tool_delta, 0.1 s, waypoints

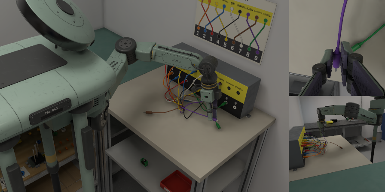R 328 914 1157, 17 98 -12, 52 1 85, 12. Base. Camera 997, 2 58 82, 100 -3 0

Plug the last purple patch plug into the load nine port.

R484527504492500462488 B500500500
